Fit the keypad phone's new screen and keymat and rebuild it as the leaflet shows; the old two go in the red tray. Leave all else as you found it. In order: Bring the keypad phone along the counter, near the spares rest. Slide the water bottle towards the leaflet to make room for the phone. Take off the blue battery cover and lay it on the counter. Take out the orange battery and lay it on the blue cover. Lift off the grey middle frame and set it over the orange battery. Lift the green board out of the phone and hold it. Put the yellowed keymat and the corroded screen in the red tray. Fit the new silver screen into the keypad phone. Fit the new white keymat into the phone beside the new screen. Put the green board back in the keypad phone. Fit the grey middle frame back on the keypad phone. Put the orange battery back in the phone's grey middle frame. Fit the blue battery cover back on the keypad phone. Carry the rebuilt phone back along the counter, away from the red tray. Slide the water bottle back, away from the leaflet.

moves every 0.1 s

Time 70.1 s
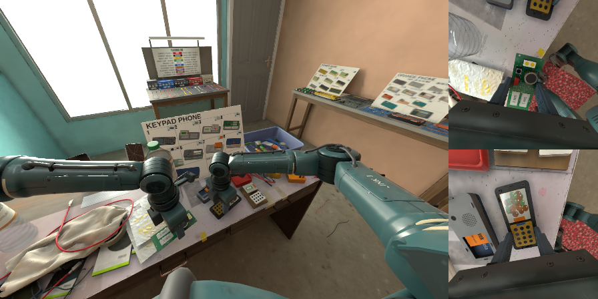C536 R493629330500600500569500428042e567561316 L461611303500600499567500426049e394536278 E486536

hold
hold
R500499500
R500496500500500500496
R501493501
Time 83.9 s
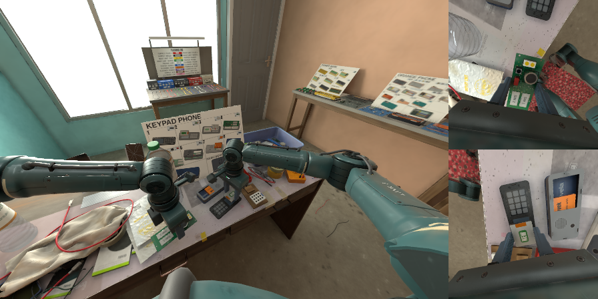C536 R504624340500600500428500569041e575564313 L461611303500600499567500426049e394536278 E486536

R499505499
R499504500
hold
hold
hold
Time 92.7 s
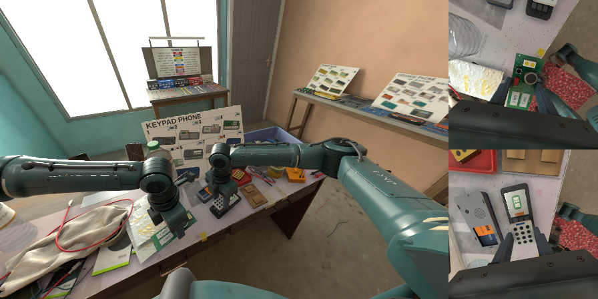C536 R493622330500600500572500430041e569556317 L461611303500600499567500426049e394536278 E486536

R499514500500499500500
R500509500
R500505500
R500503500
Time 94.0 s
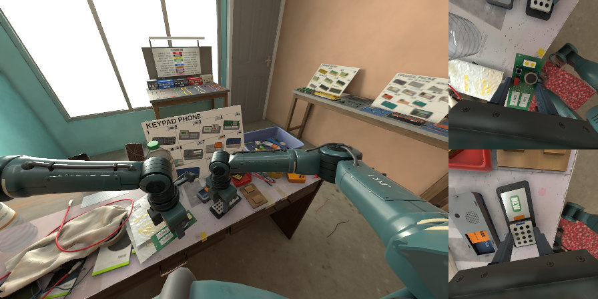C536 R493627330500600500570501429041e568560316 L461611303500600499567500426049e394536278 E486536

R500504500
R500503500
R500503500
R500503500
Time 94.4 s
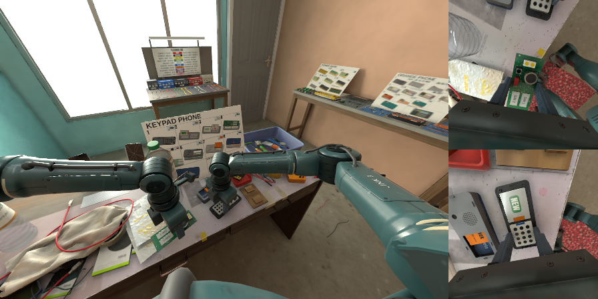C536 R493629330500600501570501429041e567561316 L461611303500600499567500426049e394536278 E486536

R500502500
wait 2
R500501500
R500500500500500500510
R500500500500500500509
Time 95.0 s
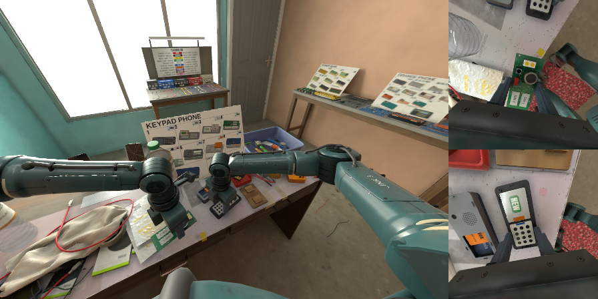C536 R493629330500600501570501429049e567561316 L461611303500600499567500426049e394536278 E486536

hold
hold
R500499500
R500496500
R500492500
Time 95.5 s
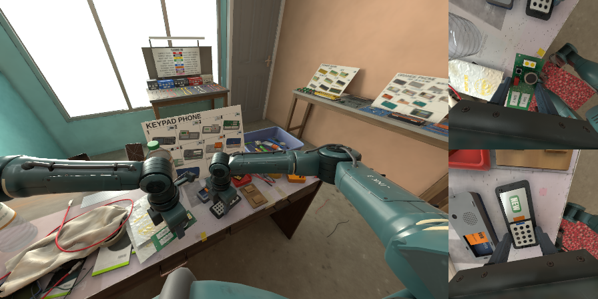C536 R493628330500600501570501429050e568560316 L461611303500600499567500426049e394536278 E486536

R500487500
R500484500e500488503
R500486500e501491502
R500490500e500495501
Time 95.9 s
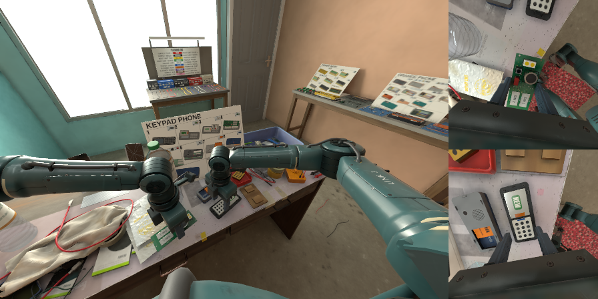C536 R493622330500600501570501429050e568557317 L461611303500600500567500426049e394536278 E486536

hold
R500498500
R500500500
hold
R501500501500500500514 L500500501
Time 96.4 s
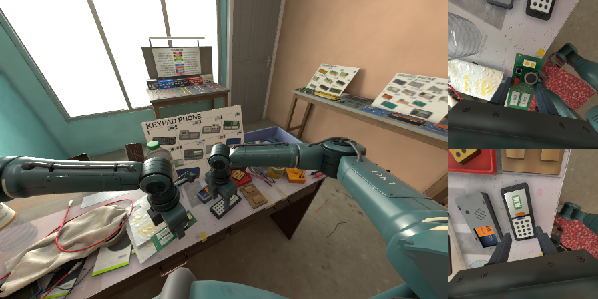C536 R493621330500600501570501429050e568556317 L461611303500600499567500426049e394536278 E486536

R505500502 L503501503
R512499503 L507502507
R522498506 L513503512
R530498509 L518505516501500500500
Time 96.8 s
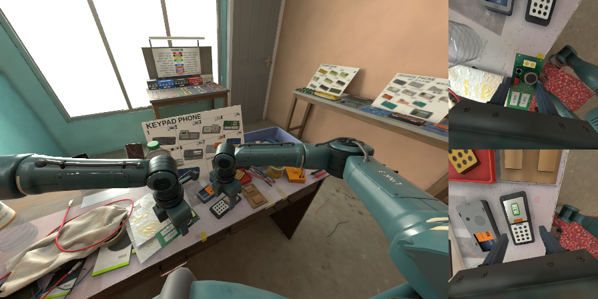C536 R499621332500600501570501429064e573556316 L464612306500600499567499426049e397537280 E486536

R539497512 L522506521
R546497513 L525507524
R549496514 L527508525500499500500
R547497514 L527508526
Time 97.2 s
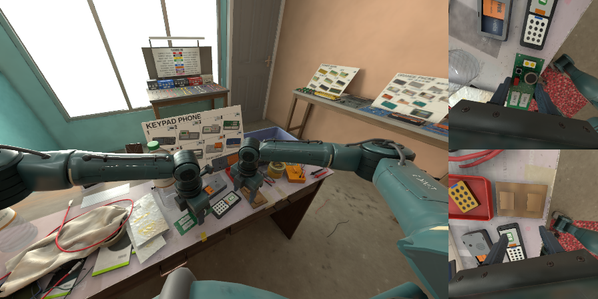C536 R518619337500600501570501429064e589554310 L475615316499600500568500427049e409540287 E486536

R541497512e527492485 L527508527
R534498510e520492488 L528508527
R524498507 L528508526501499500500
R515499504 L527508526
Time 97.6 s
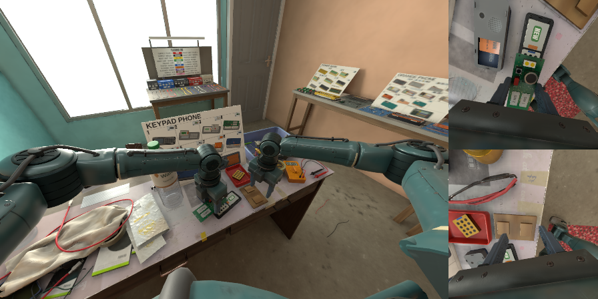C536 R533618342500600500570501429064e598551304 L487618328499600500568500427049e424545292 E486536

R507500502 L526508526e538506505
L525508524
L520510519
R499500500499501500500 L513513513500499499500
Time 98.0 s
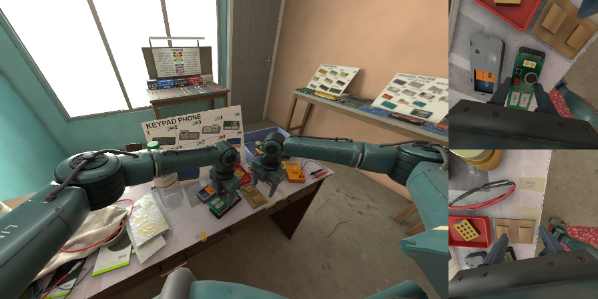C536 R535618342500600500570500429064e599550303 L497622338499600500569501427049e441549293 E486536

L507511508
R500500500500500500500 L503508503
L501505501
L500503501
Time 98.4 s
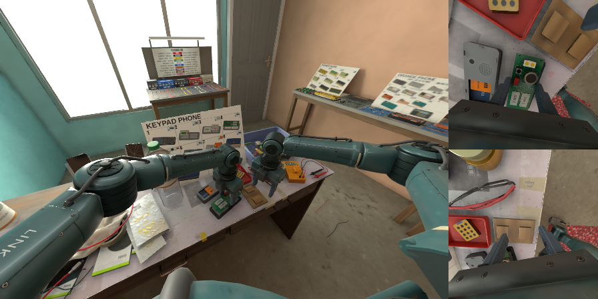C536 R535618342500600500570500428064e599551303 L499626340500600500569500428049e445552292 E486536

L500502500
hold
hold
hold
L499500498
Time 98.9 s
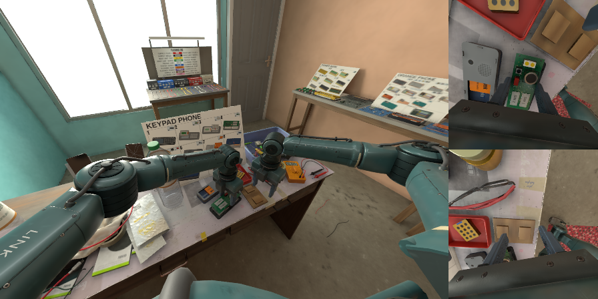C536 R535618342500600500570500428064e599551303 L499627340500600500569500428049e445552292 E486536

L498500496500501501500
L498501495500502501500
L499501495
L500502497
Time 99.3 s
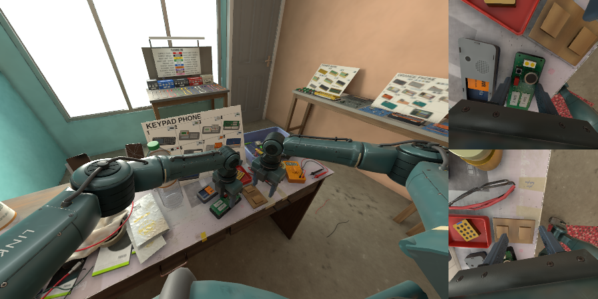C536 R535618342500600500570500428064e599551303 L499627338499600500568501427049e443552292 E486536

L500503499
L500504499
L500504499
hold
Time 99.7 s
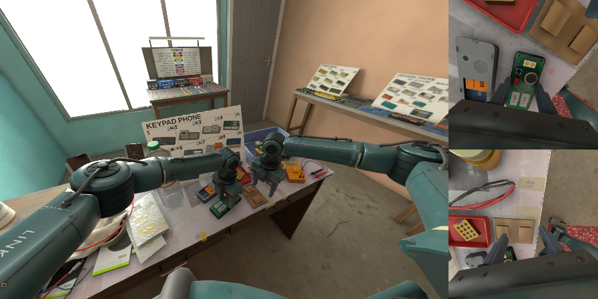C536 R535618342500600500570500428064e599551303 L499628338500600501568501427049e443553292 E486536

R500500500
hold
hold
L500500500500500500510
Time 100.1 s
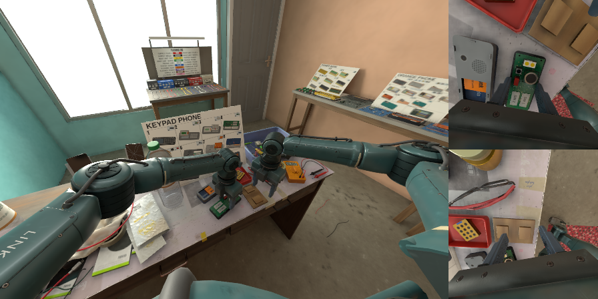C536 R535618342500600500570500428064e599551303 L499629337499600500568501427049e443553292 E486536

L500500501500500500509
hold
hold
L500497499
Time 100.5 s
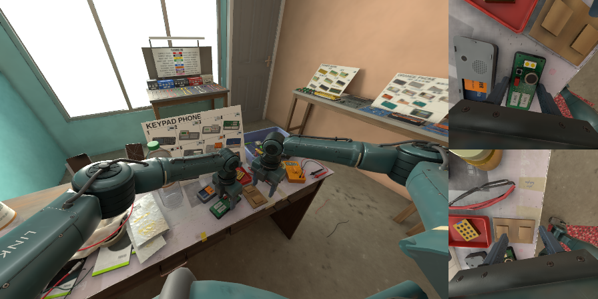C536 R535618342500600500570500428064e599550303 L499629338499600500568501427058e443553292 E486536

L500491499
L499485498
L497482494
R497500500500500500510 L494484485500500500506
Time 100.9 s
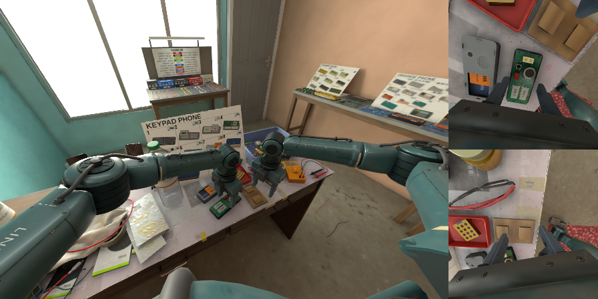C536 R535618342500600500570500428064e599550303 L498623336499600500568501427058e440550293 E486536

R492500501 L490490474e473486500
R484500503 L486494464500501500500
R475500505 L483496457
R466500506 L482497453
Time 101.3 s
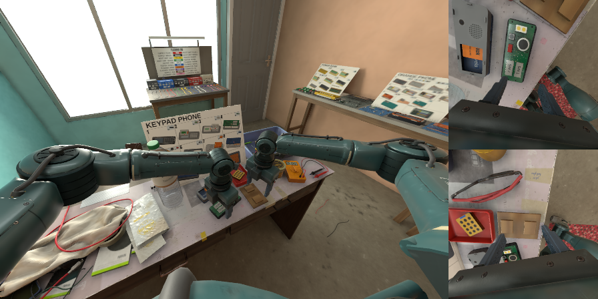C536 R528618344500600500570500428074e594551307 L493619321499600501567501426064e427544292 E486536

R458501508 L482498452500500500500
R454501509e459501520 L483498456e475491492
R452501509 L485498463
R451500509 L489498472
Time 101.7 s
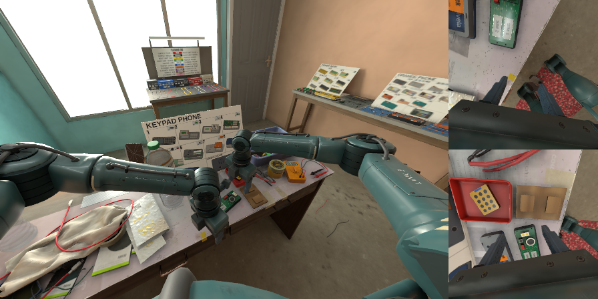C536 R508619347500600500570500428074e577553315 L486618303500600501567501426064e415541289 E486536

R452500509 L493499481
R457500508 L496500489
R464500507
R473500505
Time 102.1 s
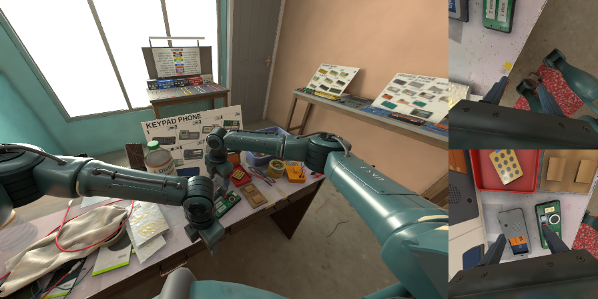C536 R489619350500600500570500428074e558554319 L483618297500600501567501426064e413541288 E486536

R482500503 L500500500
R490500502
hold
hold
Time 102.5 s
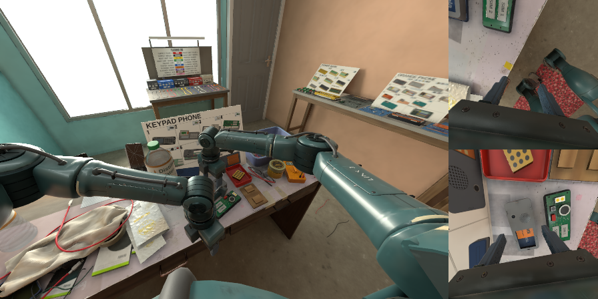C536 R484619351500600500570500428074e553555319 L483618297500600500567501426064e413541288 E486536

R500500500
hold
R500504500500500500494
R501509501
R501515501
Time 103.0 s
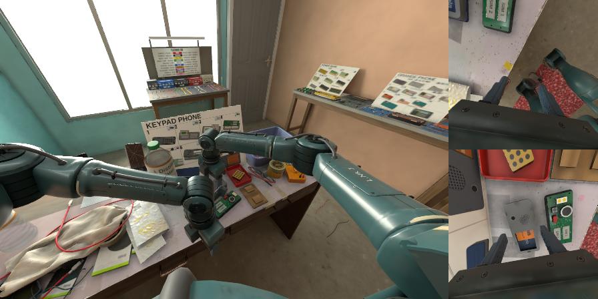C536 R484621352500600500570500428068e552556319 L483618297500600500567501426064e413541288 E486536

R501518501
R501517501
R500511501
R500507500
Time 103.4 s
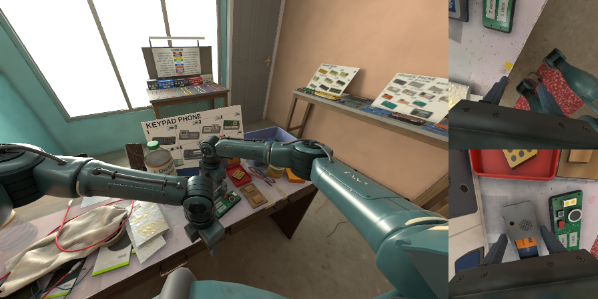C536 R484627352500600500570500428068e552559318 L483618297500600500567501426064e413541288 E486536

R500505500
R500503500
hold
hold
R500500500500500500477
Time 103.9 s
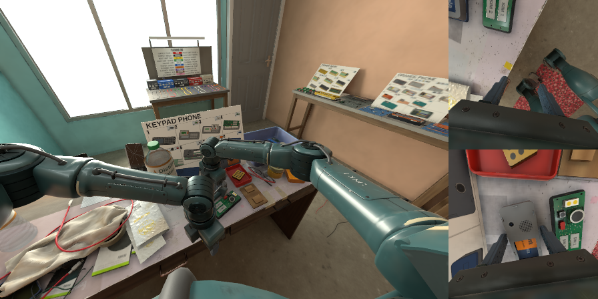C536 R484629352500600500570500428068e551560318 L483618297500600500567501426064e413541288 E486536

hold
hold
hold
R500499500
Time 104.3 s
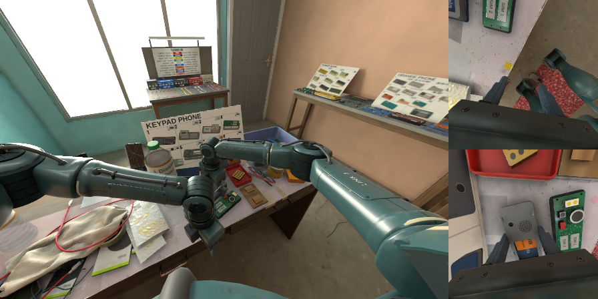C536 R484629352500600500570500428057e551560318 L483618297500600500567501426064e413541288 E486536

R500497500
R500494500e500493502
R500491500
R501489499
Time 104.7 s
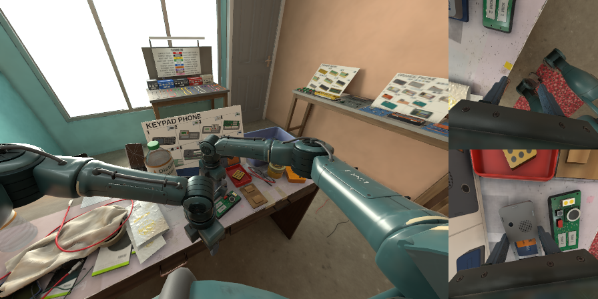C536 R484626352500600500570500428057e552558319 L483618297500600500567501426064e413541288 E486536

R502487495
R504487490
R508490482500499500500
R511494475499498500500
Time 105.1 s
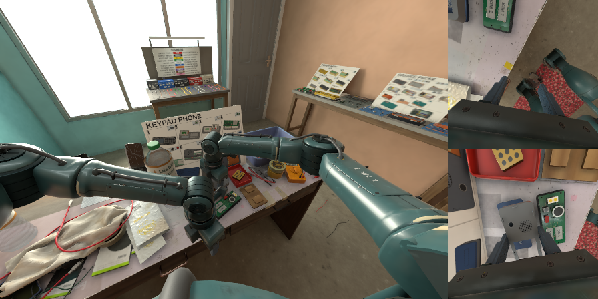C536 R487621346500600501571501429057e557555319 L483618297500600500567501426064e413541288 E486536

R512496473499498500500
R511498475499498499500
R507501484
R503503492
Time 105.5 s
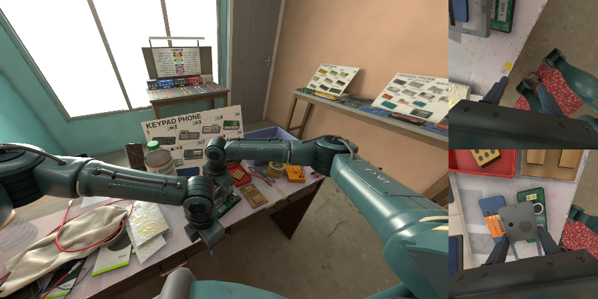C536 R491620337500600500572500431057e564556318 L483618297500600500567501426064e413541288 E486536

R502504497
R501503498
hold
hold
hold
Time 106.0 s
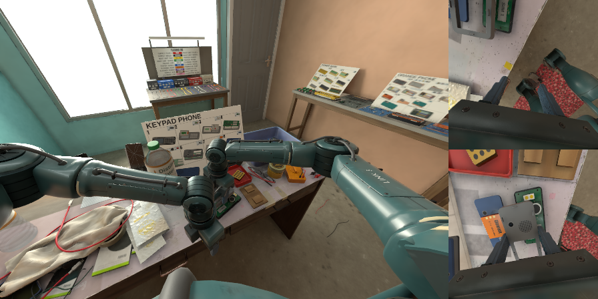C536 R491621336500600499572499431057e564556318 L483618297500600500567501426064e413541288 E486536

R504501500
R508502499
R514503498
R517505498
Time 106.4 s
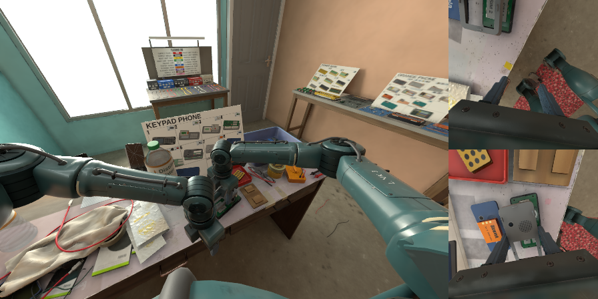C536 R496622336500600500572500431057e568556317 L483618297500600500567501426064e413541288 E486536

R514507499
R509508499
R504507499500501500500
R501506500500503500500
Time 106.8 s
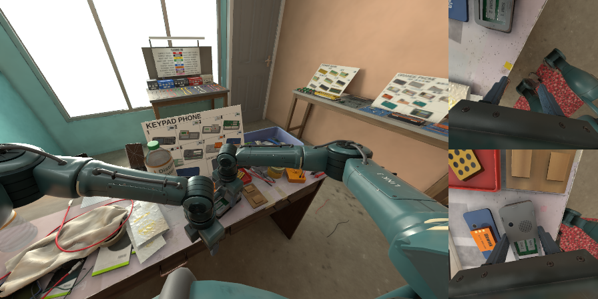C536 R499625335500600500571500430057e572558316 L483618297500600500567501426064e413541288 E486536

R500505501
R500505500
R500505500
R500505500
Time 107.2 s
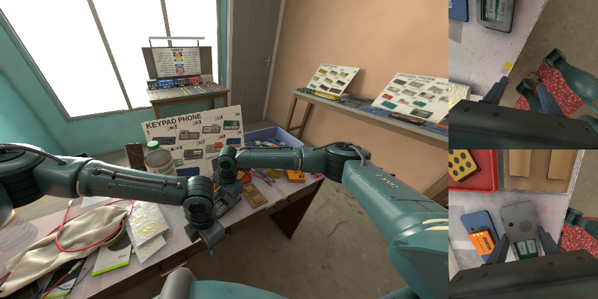C536 R499628336500600500570500429057e571559316 L483618297500600500567501426064e413541288 E486536

hold
hold
hold
R500502500e499497501
R500504500
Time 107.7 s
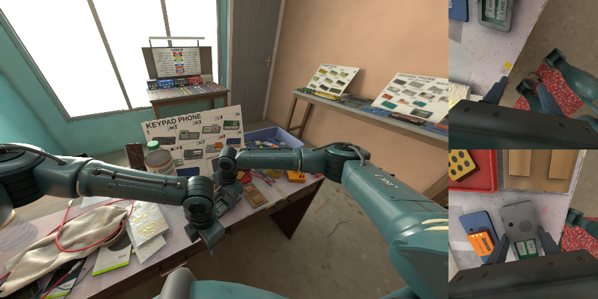C536 R499628336500600500570500429057e571559316 L483618297500600500567501426064e413541288 E486536

R500506500
R500509500500500500500
R500512500
R500514500
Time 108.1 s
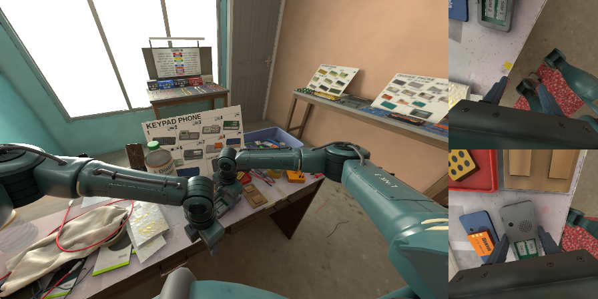C536 R499629336500600500570500429057e571559316 L483618297499600501567501426064e413541289 E486536

R501515500
hold
hold
R500510499
R500507499
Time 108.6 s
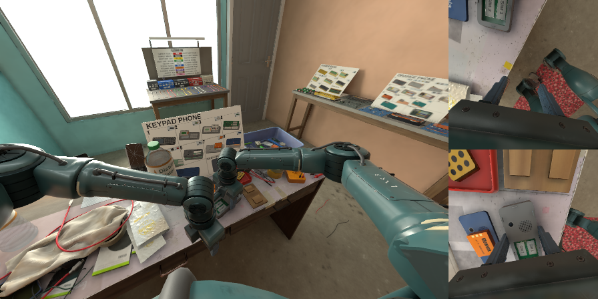C536 R499629336500600500570500429057e571559316 L483618297499600500567501426064e413541289 E486536

R500503499
R500500499500500500511
hold
hold
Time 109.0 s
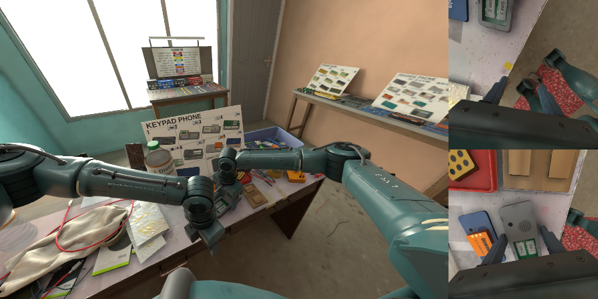C536 R499629336500600500570500429068e571559316 L483618297500600500567501426064e413541288 E486536

hold
R500499500
R500495500
R500489500
R499484501
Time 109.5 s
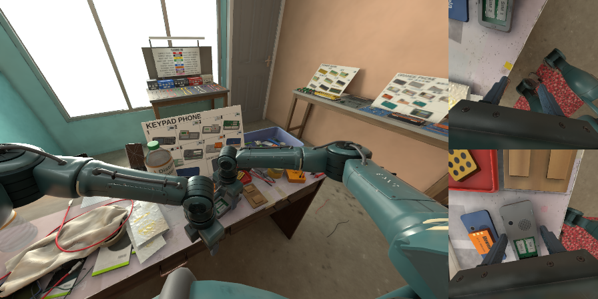C536 R499626335500600500570500429068e572558316 L483618297500600500567501426064e413541288 E486536

R498482502500500500489
R494483504
R487487509
R479493516
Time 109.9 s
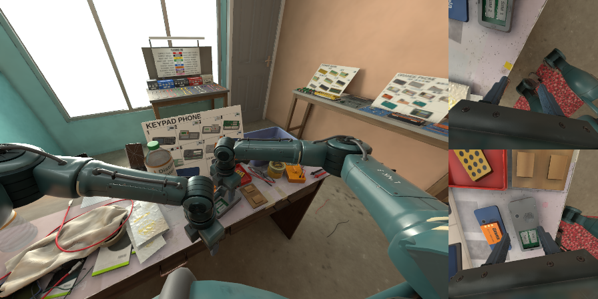C536 R496619338500600500570500429057e569555317 L483618297499600500567501426064e413541289 E486536

R472500520
R471502520
R474502518
R481501514
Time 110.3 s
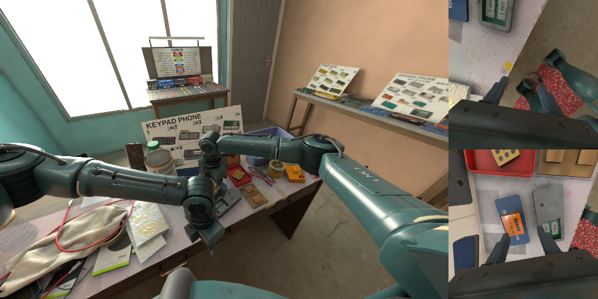C536 R484619346500600499570500429057e555555319 L483618297499600500567501426064e413541288 E486536

R488501509
hold
R499500501
hold
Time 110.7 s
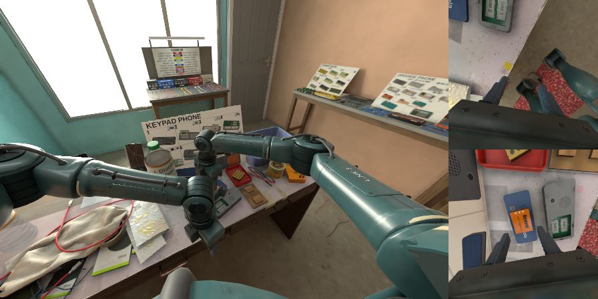C536 R481620348500600500570500429057e551556319 L483618297500600500567501426064e413541288 E486536

hold
R500505501500500500494
R500509501
R500512500
R500513500e499502499
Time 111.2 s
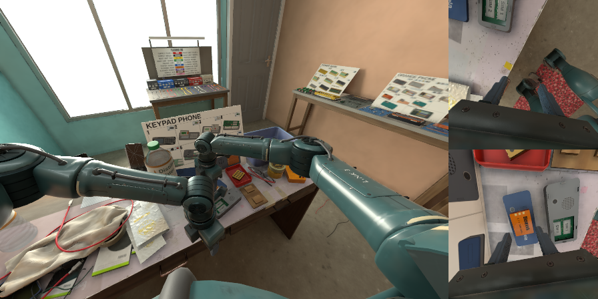C536 R481623348500600500570500429051e550557319 L483618297500600500567501426064e413541288 E486536

R500511500
R500507500
R500505499
R500504500
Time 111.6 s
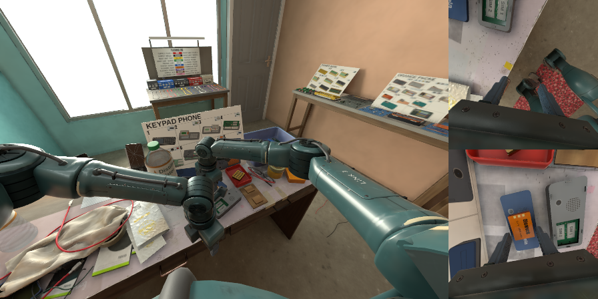C536 R481627348500600500570500429051e550558318 L483618297500600500567501426064e413541288 E486536

hold
hold
hold
R500500500500500500485
hold
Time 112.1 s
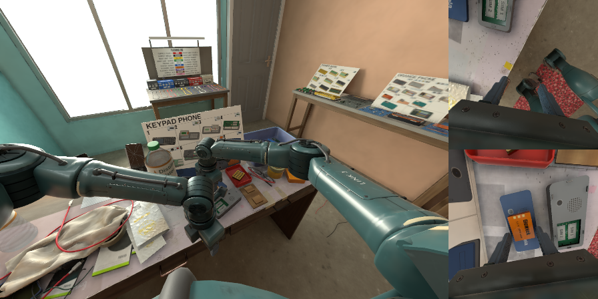C536 R481627348500600500570500429049e550559318 L483618297500600500567501426064e413541288 E486536

hold
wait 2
R500500500500500500493
R500498500500500500504
R500495500
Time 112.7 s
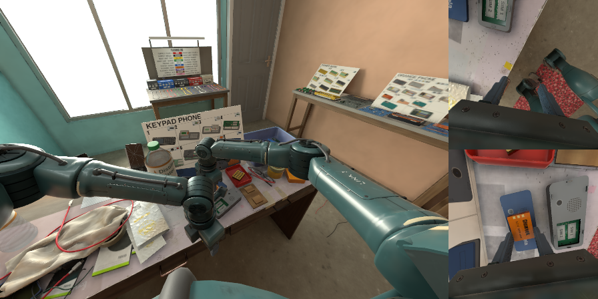C536 R481627348500600500570500429041e550558318 L483618297500600500567501426064e413541288 E486536

R501491499
R502487497
R503486491
R507490483500499500500
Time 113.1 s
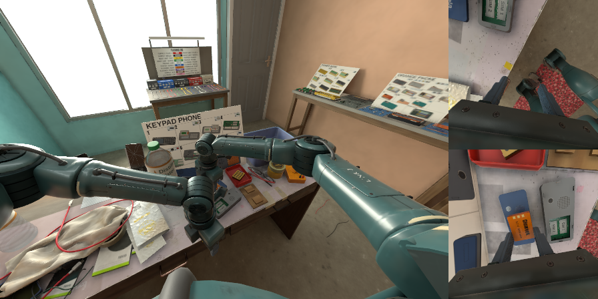C536 R482622346500600500570500429041e552556319 L483618297500600500567501426064e413541288 E486536

R511495475
R514497468499499499500
R514497466499498499500
R513498470
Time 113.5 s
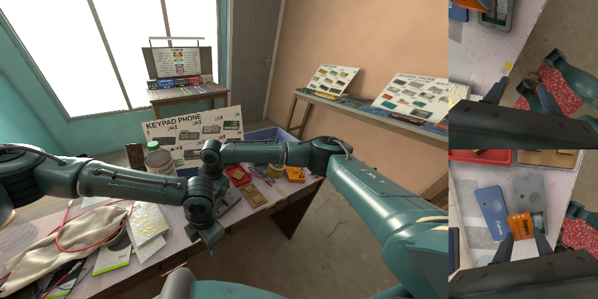C536 R488620332500600500572500431041e561556318 L483618297500600500567501426064e413541288 E486536

R510501478e513497499
R505503488e507500499
R502503495e503502499
R501504497e502502499
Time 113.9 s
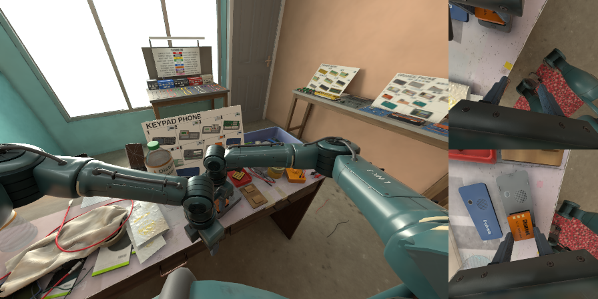C536 R490621327500600500572500431041e565556318 L483618297500600500567501426064e413541288 E486536

Re501500500
hold
R500500500
hold
hold
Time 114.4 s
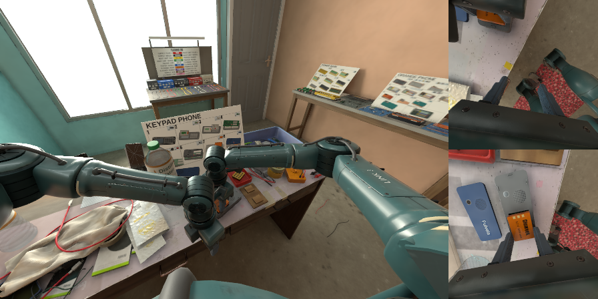C536 R490621327500600500572500431041e565556318 L483618297500600500567501426064e413541288 E486536

R499500501499501508500
R498500502499502514500
R499501501500502510500
R499503500500501504500
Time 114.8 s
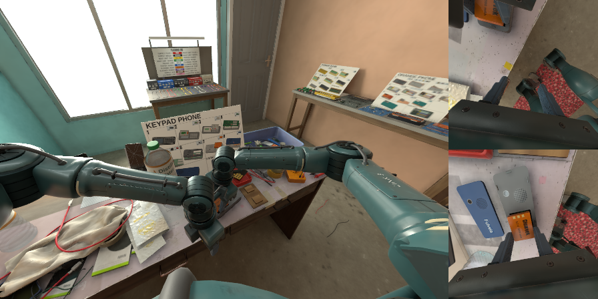C536 R489622327487599499570509429041e572558316 L483618297500600500567501426064e413541288 E486536

R501503498499500500500
R503502498498500498500
R502501499496500496500
R501501501495500495500
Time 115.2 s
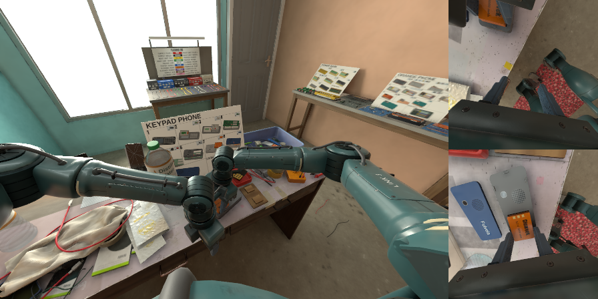C536 R490623327490599495570503429041e571559316 L483618297500600500567501426064e413541288 E486536

R501500502497500497500
R502500502499500498500
R502501502501500498500
R501502501503500497500
